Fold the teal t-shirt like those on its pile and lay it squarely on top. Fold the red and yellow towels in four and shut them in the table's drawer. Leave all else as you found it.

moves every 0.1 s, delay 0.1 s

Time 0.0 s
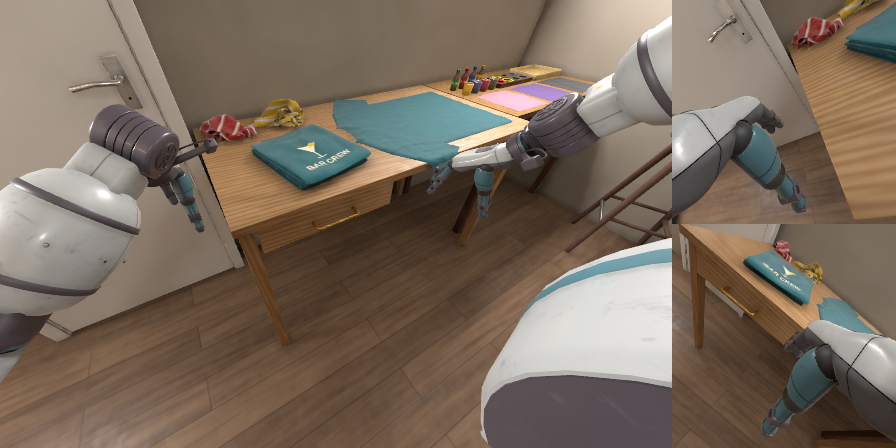C543 R580596381499600500434500575119t521486652i530630654m506630655e636459298 L410595367500600500567500426119t522514652i530370654m506370654e388584247 E459544

hold
R500498500 L500498500
R500494500e499493500 L500493500e508504502
R500488500e499487501 L500486500e514503502
R501482500e499481501 L501481500e516497502
R501478500e498477500 L501477500e514491502
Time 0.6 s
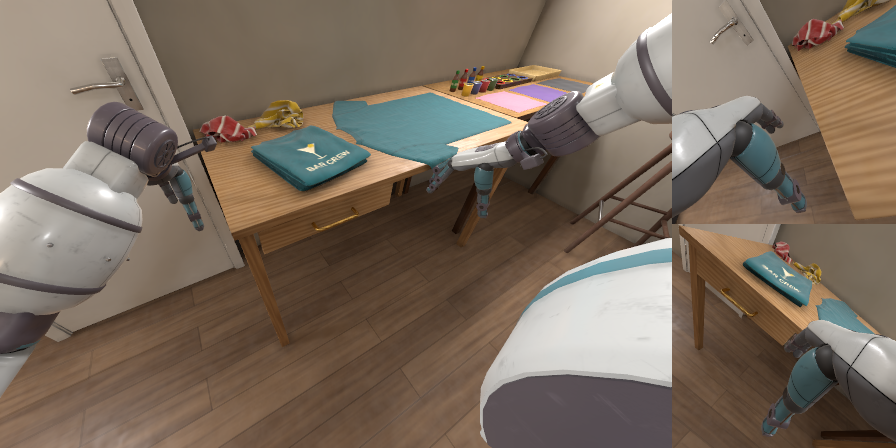C543 R580596382499600500434500575119t521486652i530630654m506630655e636458298 L409594367500600500567500426119t522514652i530370654m506370654e391587248 E459544

R500473500e496473498 L500473500e514489503
R499474500e496474499 L499474500500500501500e512487503
R499477500e498476500 L500476500e510486502
R500480500e499478501 L500479500e509485500
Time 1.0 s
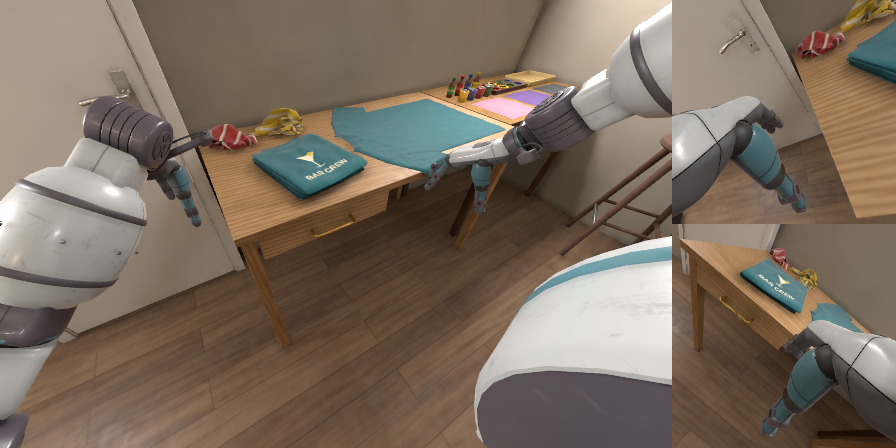C543 R579594383499600500434499575119t521486652i530630654m506630655e633456299 L408593369500600500567500426119t522514652i530370654m506370654e395590251 E459544

R501479500e499478500 L500478501e508484500
R500477500e498477499 L500478501e508484501
R499478500501500501500e499478500 L500479500e508484501
R499478500e499478500 L500478500e508483500
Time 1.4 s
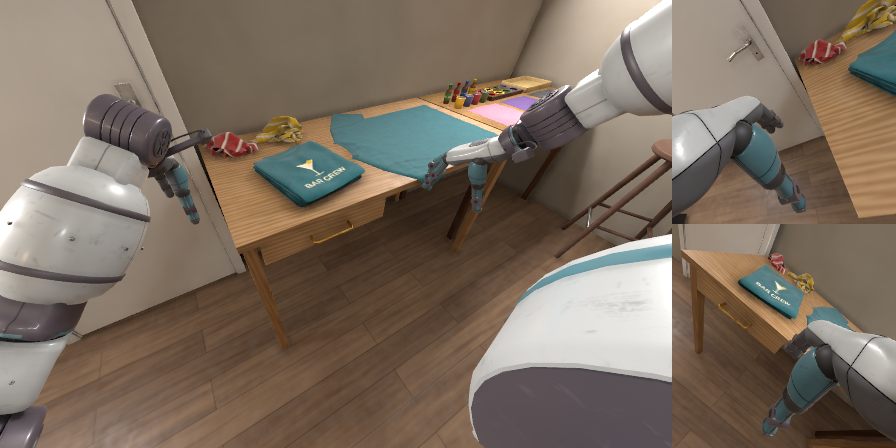C543 R577594385499600500434500575119t521486652i530630654m506630655e631456301 L406592371500600500567500425119t522514652i530370654m506370654e397593254 E459544

R500478500500500500500e499477500 L500478500e508482500
R500477500e499477500 L500477500e508482501
R500477500e498477500 L500477500e508482500
R500480500e500479501 L500479500e507482500
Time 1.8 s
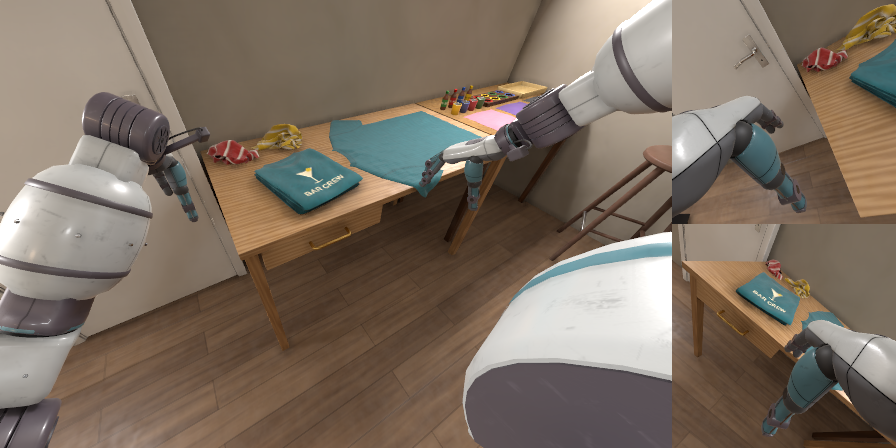C543 R575594387499600501434499575119t521486652i530630654m506630655e629456302 L405592372500600500567500426119t522514652i530370654m506370654e399595256 E459544

R501479500e499478501 L500478500e507482500
R500479500e500478501 L500479500e508483499
R500477501e499476501 L500478500e509482500
R500479500e499477502 L500479500e510482499
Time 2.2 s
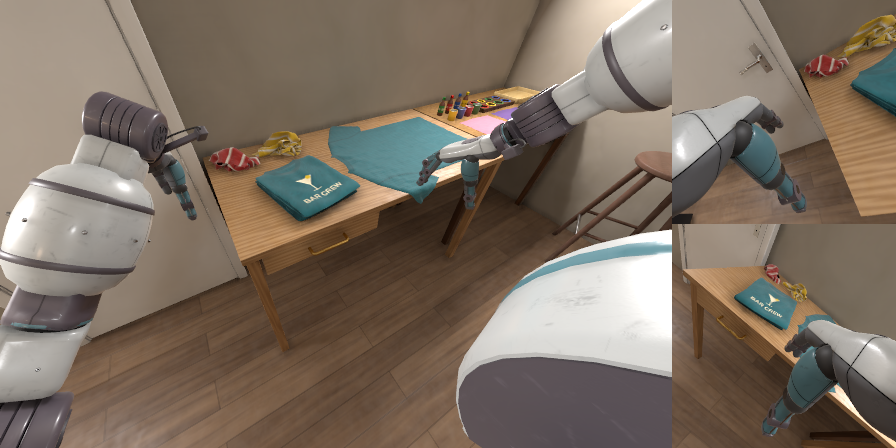C543 R574594389499600501434499575119t521486652i530630654m506630655e627456304 L403592374500600500567500425119t522514652i530370654m506370654e400597258 E459544

R501479500e499477502 L500480500e512483499
R500482500e501479504 L500483500e513484498
R500487500e503483506 L501489500e513486496
Re502490506 Le513495498
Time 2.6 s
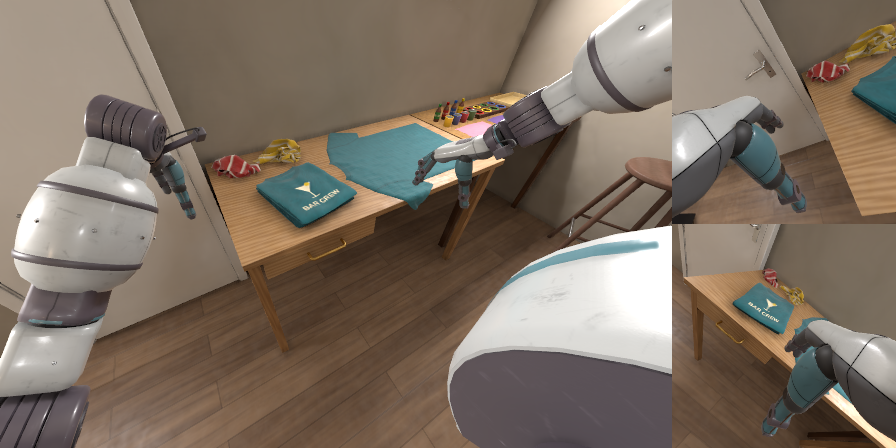C543 R572596391499600501434499575119t521486652i530630654m506630655e625457308 L401594377500600500567500426119t522514652i530370654m506370654e403600260 E459544

R500500500499500499500 L501502500
R500501500
R500498501500500500500 L498499501500500500500
L499497500
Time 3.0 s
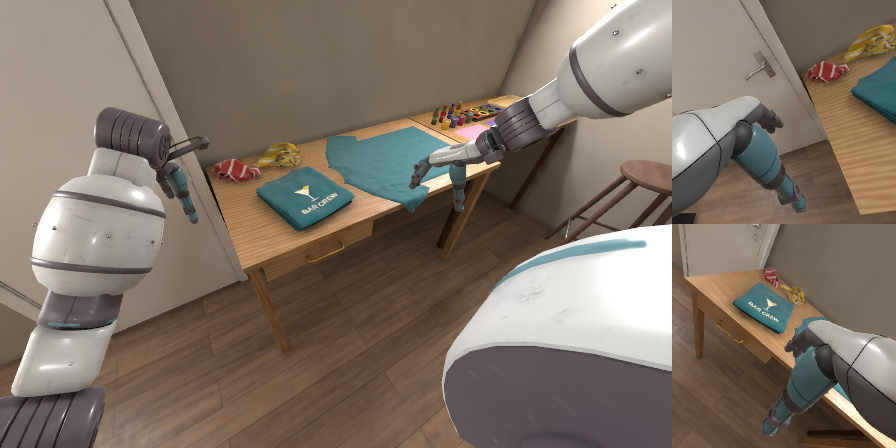C543 R571599392500600500434500575119t521486652i530630654m506630655e622458312 L400599378500600500567500426119t522514652i530370654m506370654e405603260 E459544

R500499499
E505499
E526495
E558488
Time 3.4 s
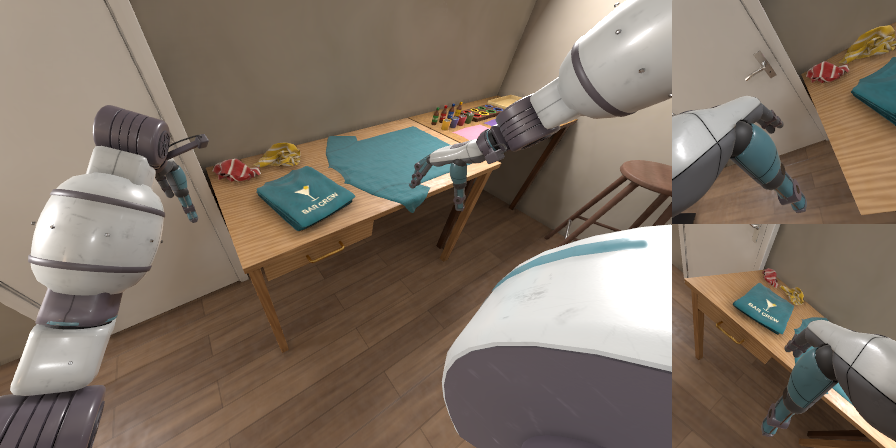C543 R571599392499600500434500575119t521486652i530630654m506630655e623459311 L400598378500600500567500425119t522514652i530370654m506370654e405603261 E459544

E592482
E616477
E623476
L500499500 E611478
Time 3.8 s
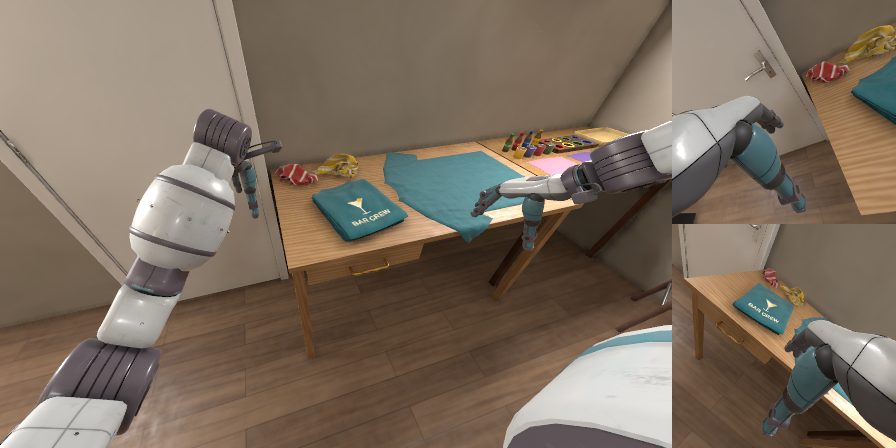C540 R615600364499600500460500591119t521486652i530630654m506630655e641460271 L448599401500600500541500409119t522514652i530370654m506370654e418604288 E476540

E581484
hold
hold
hold
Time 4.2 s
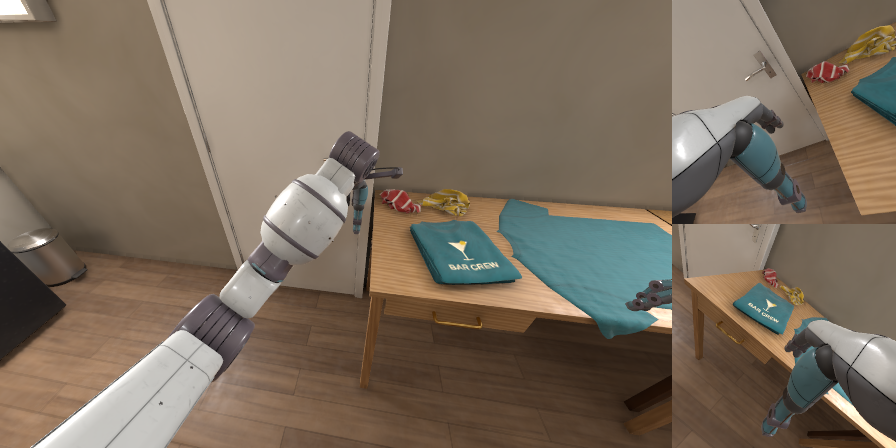C535 R657602309499600500498500600119t521486652i530630654m506630655e646461214 L517601408500600500504500400119t522514652i530370654m506370654e446606315 E499536

hold
hold
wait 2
B500500495
B500500481
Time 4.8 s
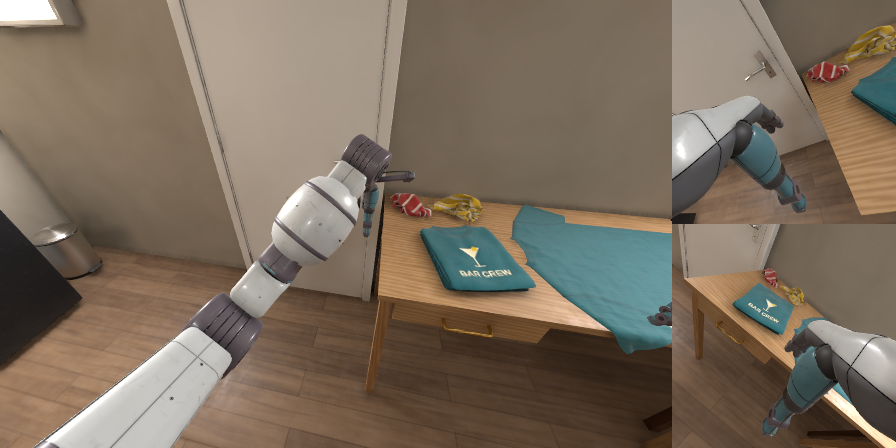C535 R659602306499600500500500600119t521486652i530630654m506630655e645461210 L521601407500600500501500400119t522514652i530370654m506370654e448606316 E500536

B500500462
B500500448
B500500444
B500500452
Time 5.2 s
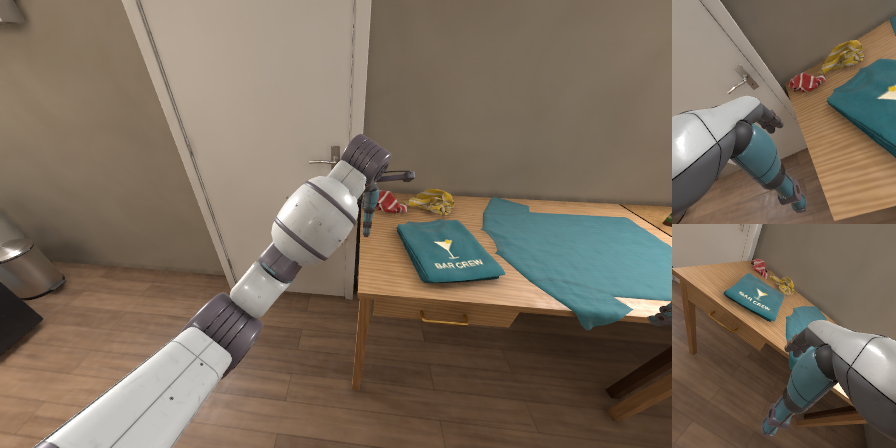C535 R659602306500600500500500600119t521486652i530630654m506630655e645461213 L521601407500600500501500400119t522514652i530370654m506370654e446606314 E500536

B500500470
hold
B500499500
B501497502
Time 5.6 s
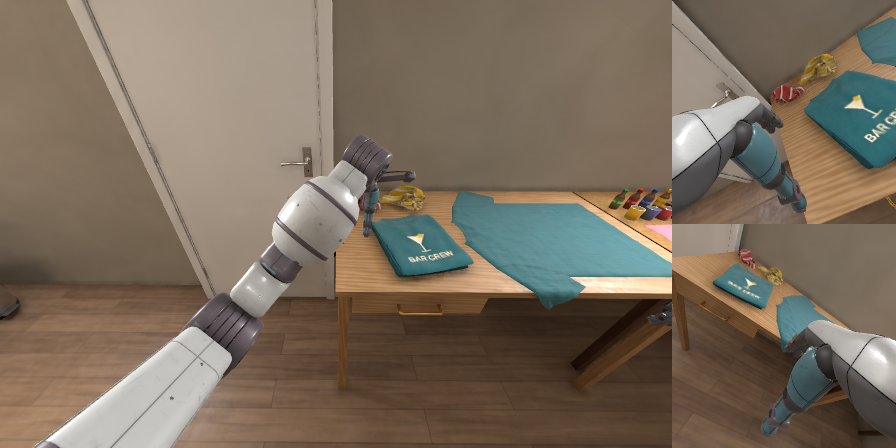C535 R659602306499600501500499600119t521486652i530630654m506630655e645462210 L521601407499600500501500400119t522514652i530370654m506370654e448606316 E500536

B502495501
B502494500
R502501499 B503492499
B503491500
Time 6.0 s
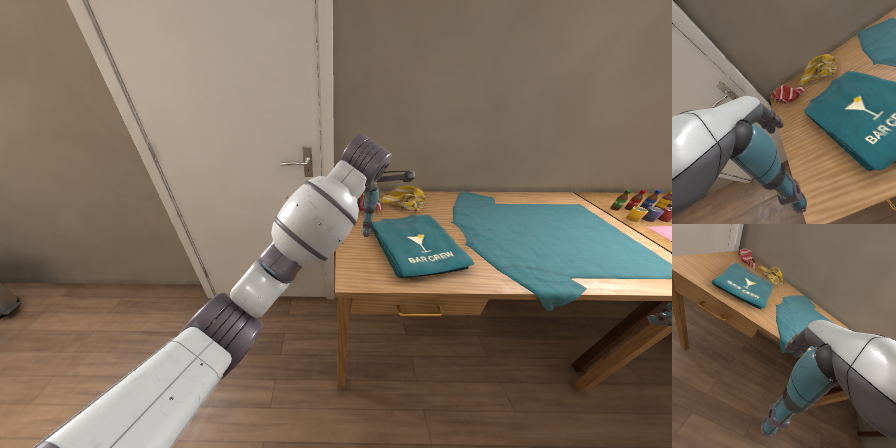C535 R659602306499600500500500600119t521486652i530630654m506630655e645461210 L521601407500600500501500400119t522514652i530370654m506370654e447606316 E500536

B504489500
B504488500
B505486500
B505485500
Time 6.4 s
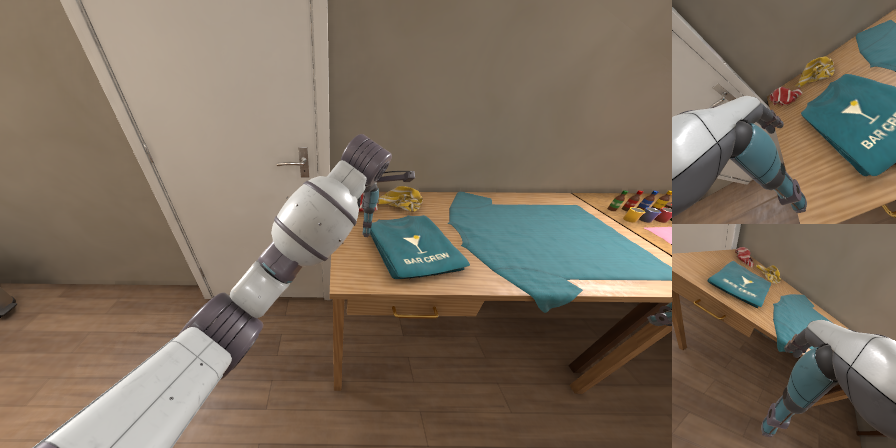C535 R659601306500600500500500600119t521486652i530630654m506630655e645461210 L521601407500600500501500400119t522514652i530370654m506370654e448606316 E500536

B506483500
B507481500
B507480501
B507479501
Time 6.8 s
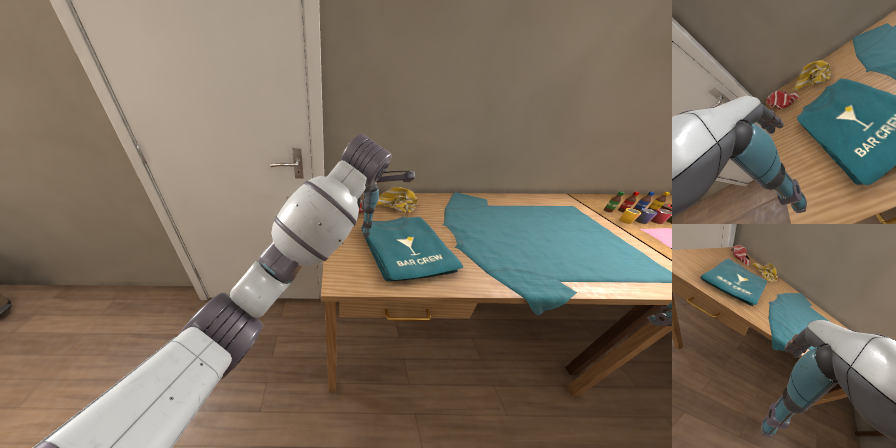C535 R659601306500600500500500600119t521486652i530630654m506630655e644461210 L521601407500600500501500400119t522514652i530370654m506370654e447606316 E500536

B508477500
B509476500
B509475500
B509473501
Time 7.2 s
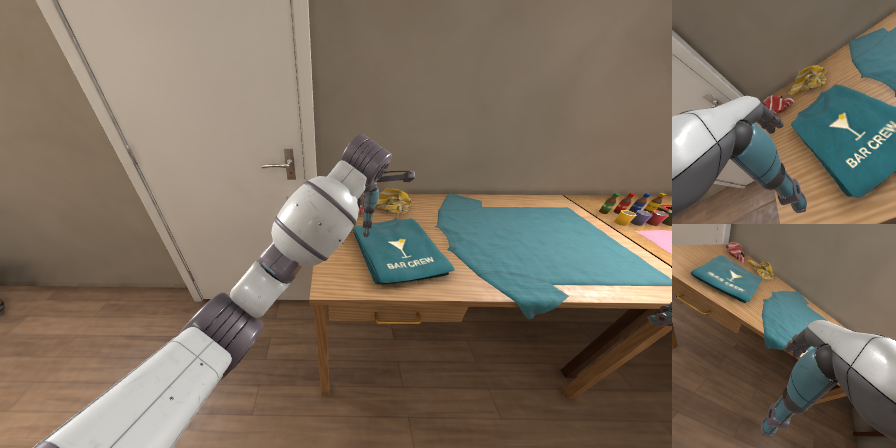C535 R659601306500600500500500600119t521486652i530630654m506630655e644461210 L521600407500600500501500400119t522514652i530370654m506370654e447606316 E500536

B510472500
B510471500
B510470500
B511468501
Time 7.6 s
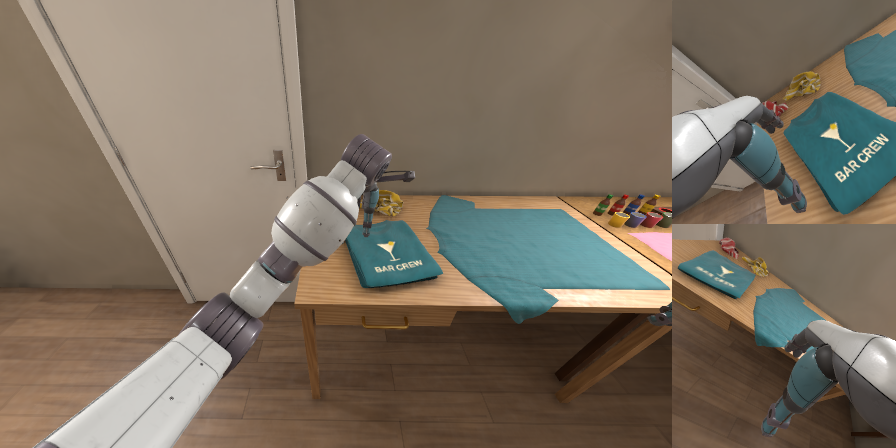C535 R659602306500600500500500600119t521486652i530630654m506630655e644461209 L521601407500600500501500400119t522514652i530370654m506370654e446606315 E500536

B512467501
B512466500
B512465500
B512464500
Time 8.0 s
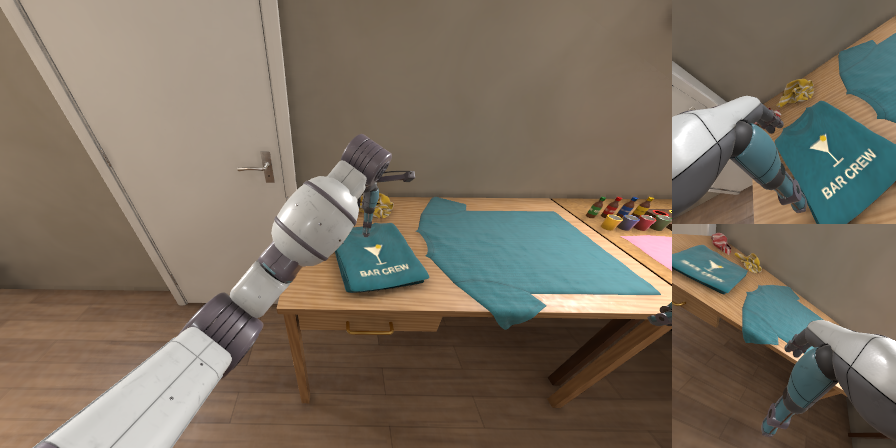C535 R659602306500600500500500600119t521486652i530630654m506630655e643461209 L521601407500600500501500400119t522514652i530370654m506370654e446606315 E500536

B513464501
B513463501
B513462501
B514461500
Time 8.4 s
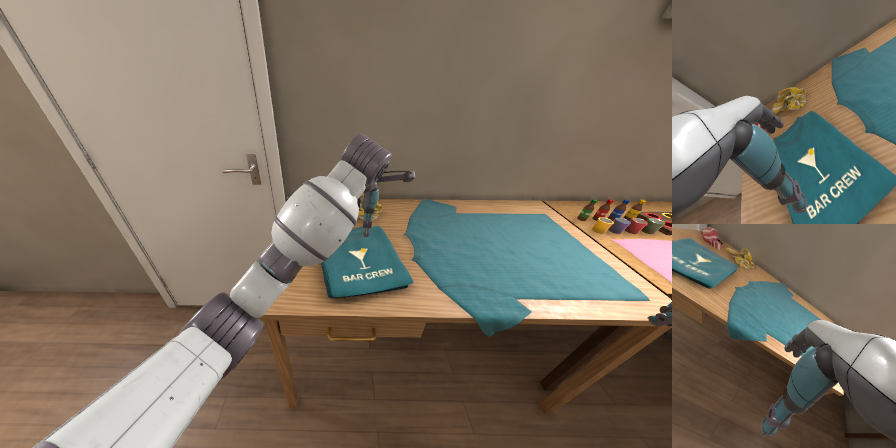C535 R659602306500600500500500600119t521486652i530630654m506630655e645461210 L521600407500600500501500400119t522514652i530370654m506370654e448606316 E500536

B514460500
B514459500
B514459501
B515459501
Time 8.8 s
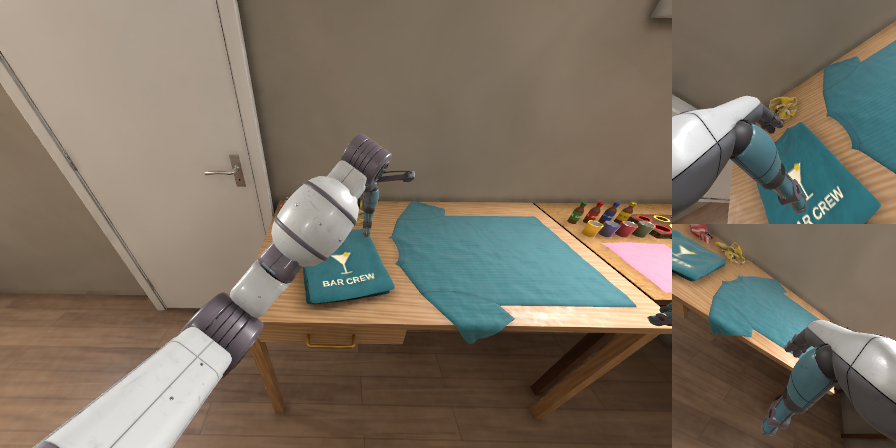C535 R659602306500600500500500600119t521486652i530630654m506630655e643461209 L521601407500600500501500400119t522514652i530370654m506370654e446606315 E500536

B515458501
B515457500
B515457500
B515457500
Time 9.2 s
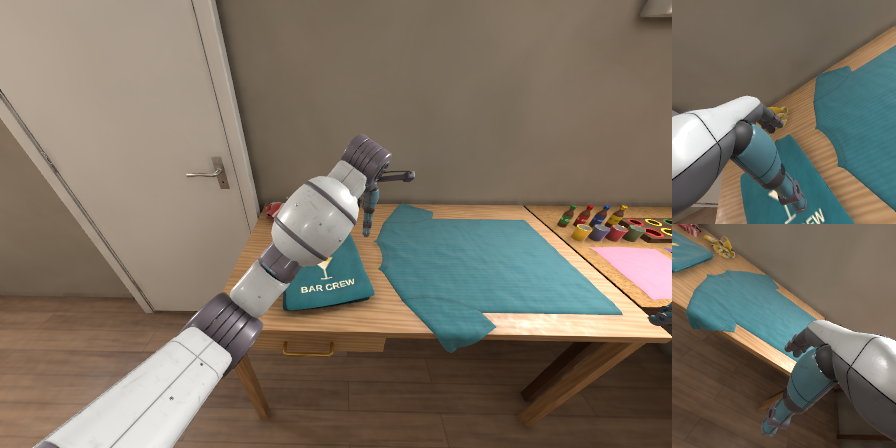C535 R659601306500600500500500600119t521486652i530630654m506630655e643461209 L521601407500600500501500400119t522514652i530370654m506370654e446606315 E500536

B515457501
B515456501
B515456501
B515456500
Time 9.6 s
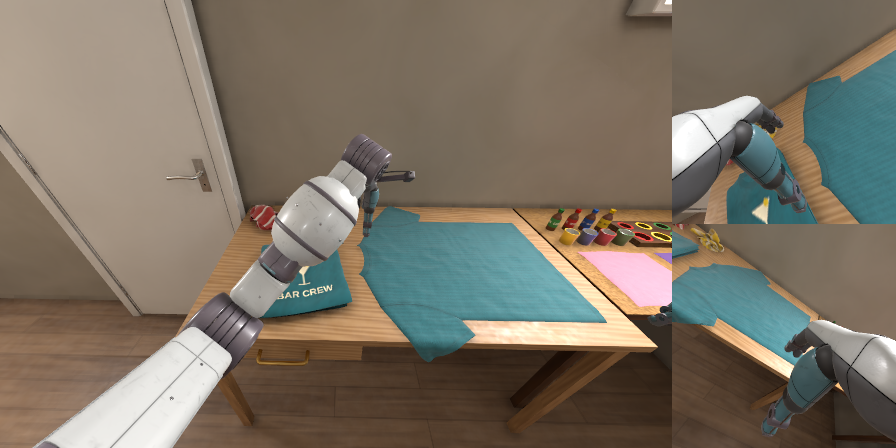C535 R659601306500600500500500600119t521486652i530630654m506630655e643461209 L521601407500600500501500400119t522514652i530370654m506370654e446606315 E500536

B515456500
B515456501
B516457501
B516457501
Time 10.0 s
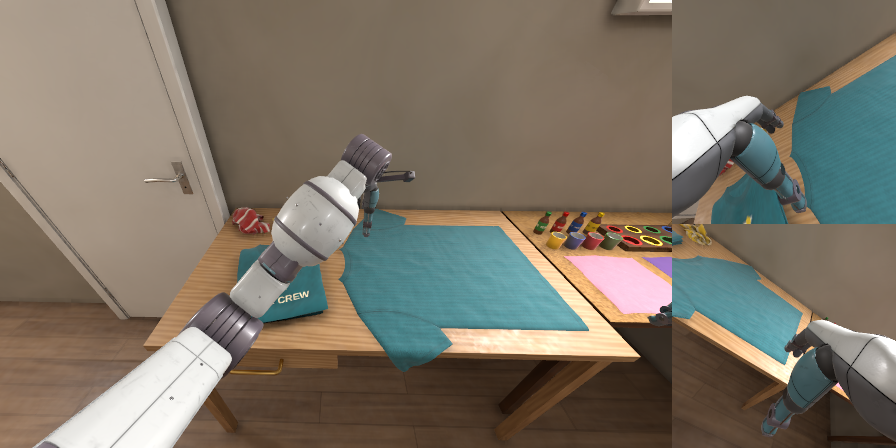C535 R659602306499600500500500600119t521486652i530630654m506630655e643461209 L521601407500600500501500400119t522514652i530370654m506370654e446606315 E500536

B515457500
B515457500
B515457500
B515457501
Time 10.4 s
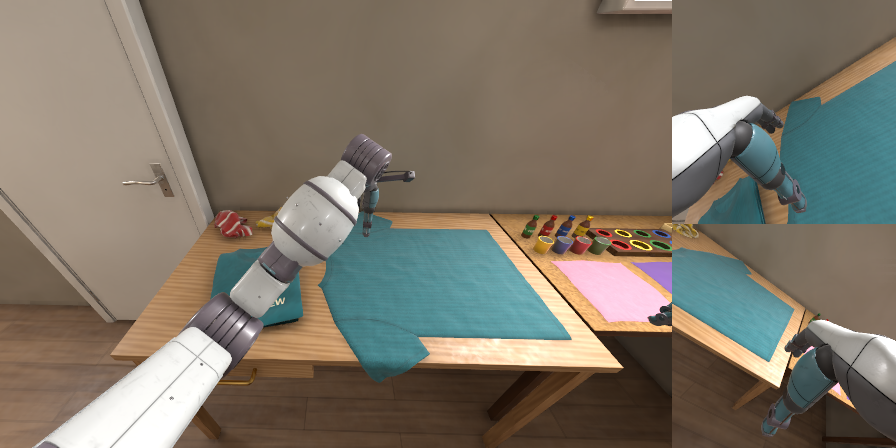C535 R659602306500600500500500600119t521486652i530630654m506630655e645461210 L521601407500600500501500400119t522514652i530370654m506370654e448606316 E500536

B514458501
B514459501
B514460500
B514460500
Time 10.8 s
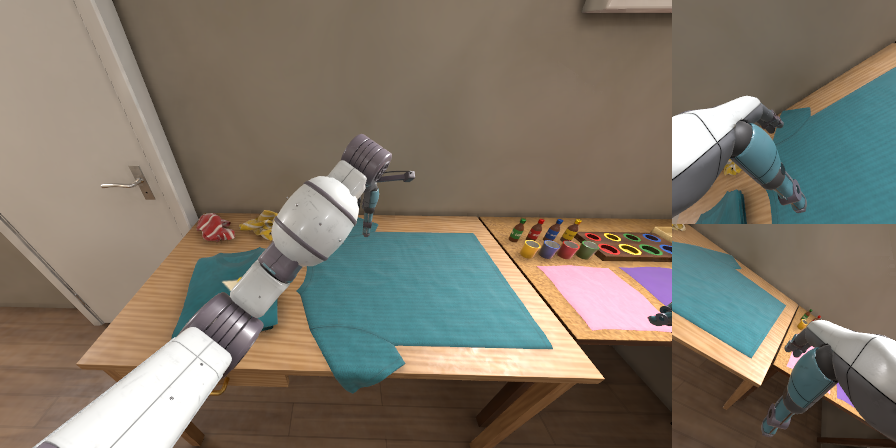C535 R659602306499600500500500600119t521486652i530630654m506630655e643461209 L521601407500600500501500400119t522514652i530370654m506370654e446606315 E500536

B514460500
B514461501
B513462501
B513463501
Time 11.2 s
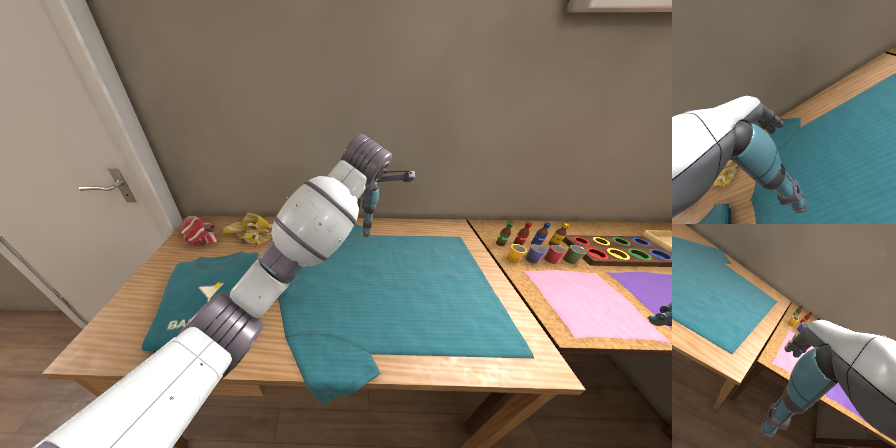C535 R659602306499600500500500600119t521486652i530630654m506630655e645461210 L521601407500600500501500400119t522514652i530370654m506370654e448606316 E500536

B512464500
B512465500
B512466500
B512467501
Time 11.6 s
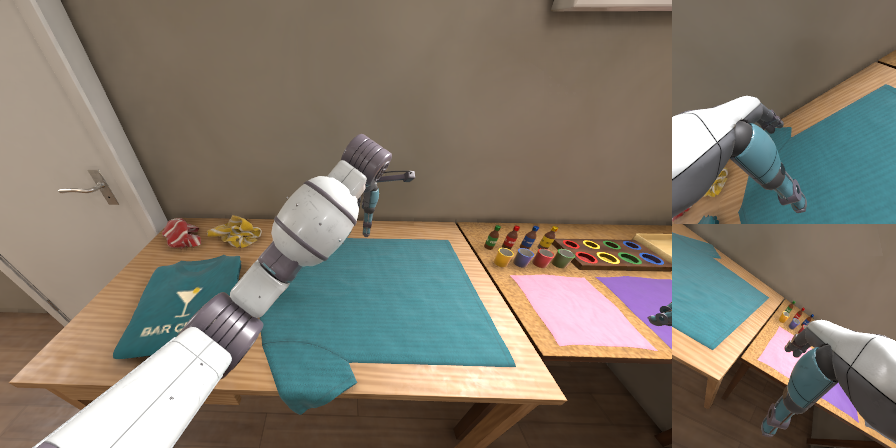C535 R659602306499600500500500600119t521486652i530630654m506630655e643461209 L521601407500600500501500400119t522514652i530370654m506370654e446606315 E500536

B511468501
B511469500
B511470500
B510471500
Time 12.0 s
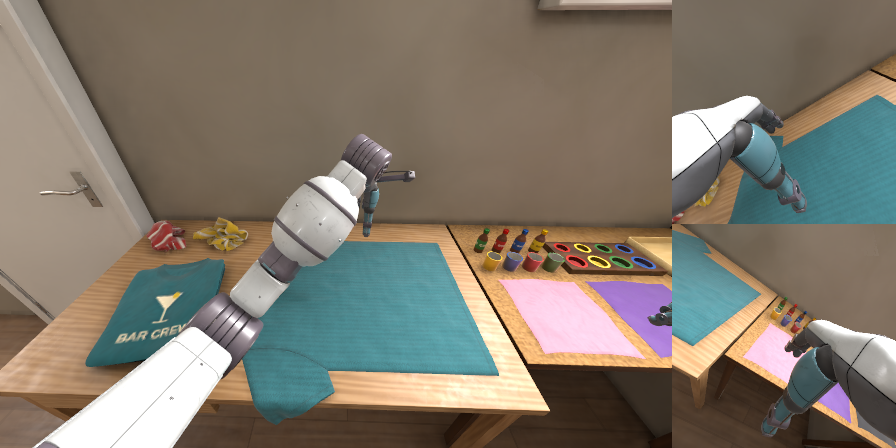C535 R659602306499600500500500600119t521486652i530630654m506630655e645461210 L521601407500600500501500400119t522514652i530370654m506370654e448606316 E500536

B509473501
B509474500
B509476500
B508477500
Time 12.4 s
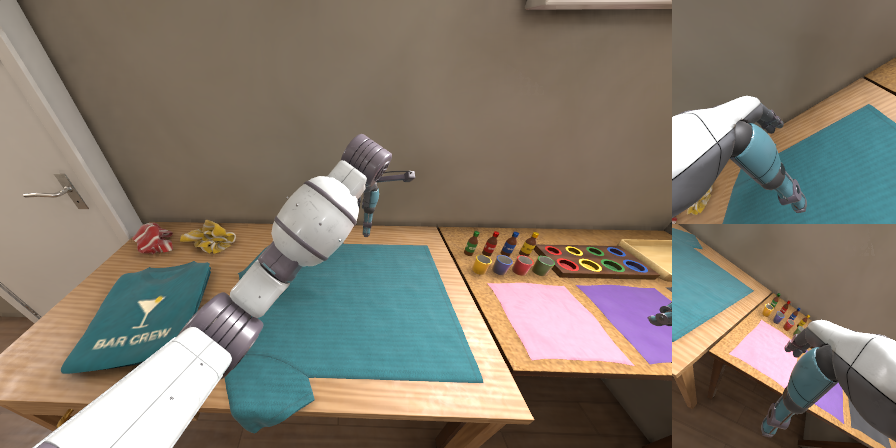C535 R659602306499600500500500600119t521486652i530630654m506630655e644461210 L521601407500600500501500400119t522514652i530370654m506370654e446606315 E500536

B507478501
B507479501
B507481500
B506482500
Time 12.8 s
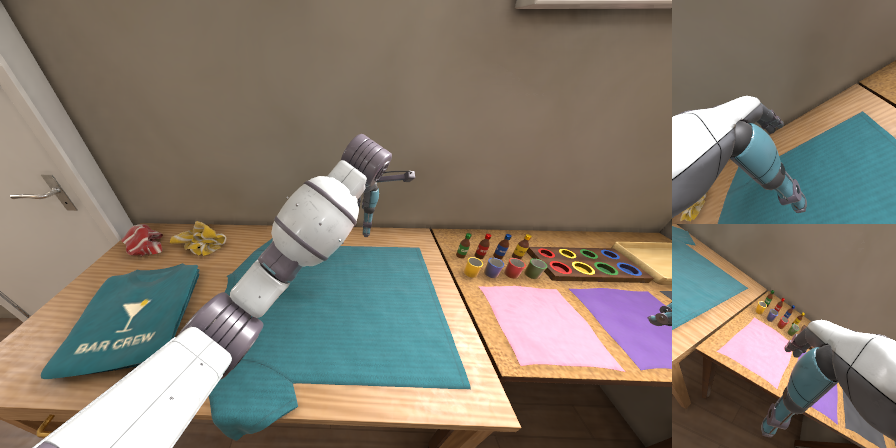C535 R659602306499600500500500600119t521486652i530630654m506630655e644461210 L521601407500600500501500400119t522514652i530370654m506370654e447606316 E500536

B506484500
B505485500
B505487500
B504489500
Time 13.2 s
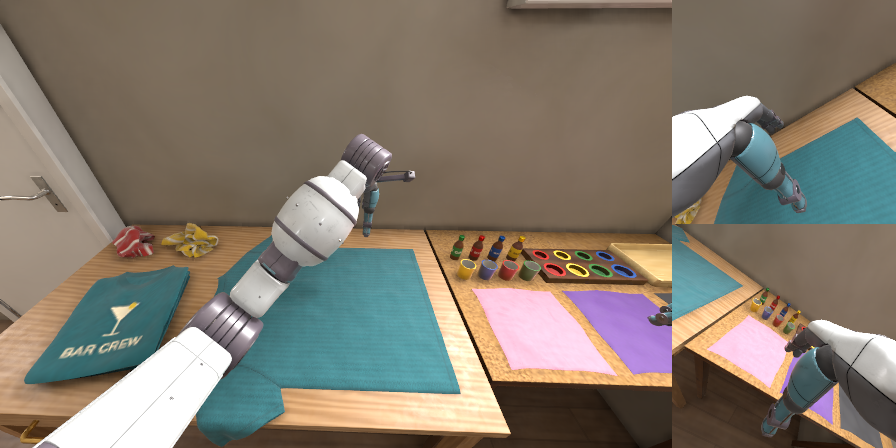C535 R659602306499600500500500600119t521486652i530630654m506630655e645461210 L521601407500600500501500400119t522514652i530370654m506370654e448606316 E500536

B503490500
B503492500
B502493500
B502495500
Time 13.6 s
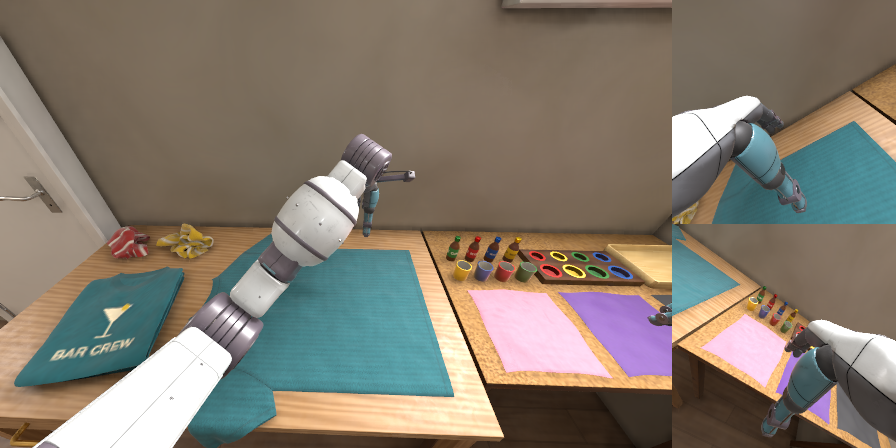C535 R659602306499600500500500600119t521486652i530630654m506630655e645461210 L521601407500600500501500400119t522514652i530370654m506370654e447606316 E500536

B501496500
hold
hold
hold
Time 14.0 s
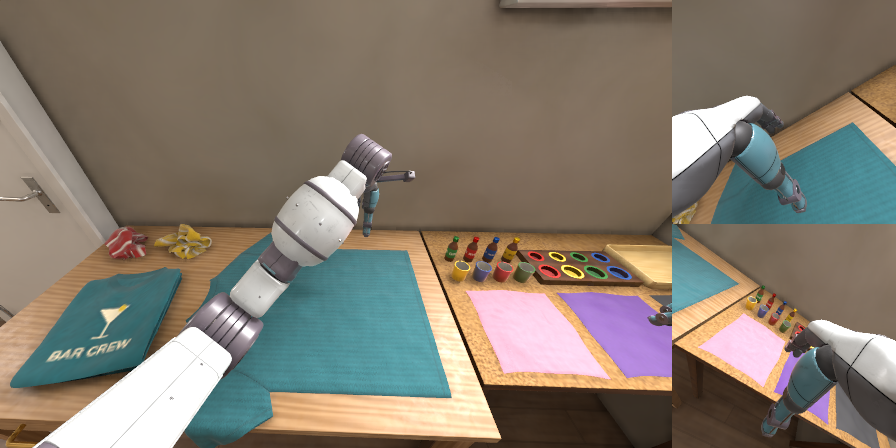C535 R659602306499600500500500600119t521486652i530630654m506630655e645461210 L521601407500600500501500400119t522514652i530370654m506370654e448606316 E500536

E500502
E500516
E500538
E500555
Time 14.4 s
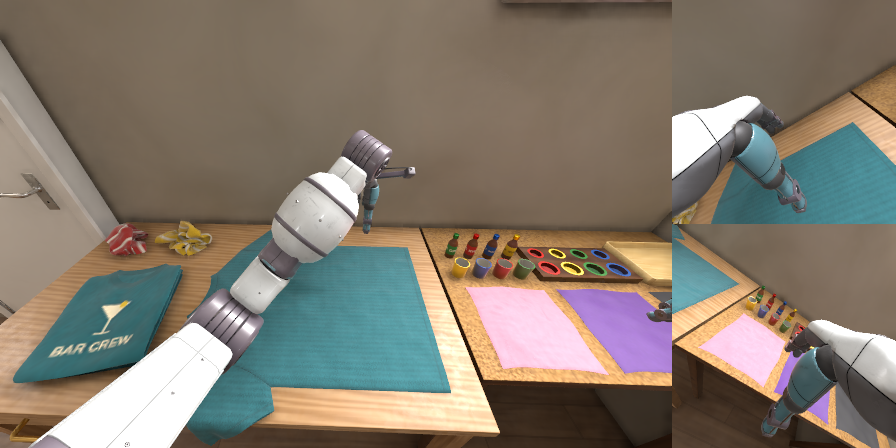C536 R659601306500600500500500600119t521486652i530630654m506630655e645461210 L521600407500600500501500400119t522514652i530370654m506370654e448605316 E500536

E500551
hold
hold
hold
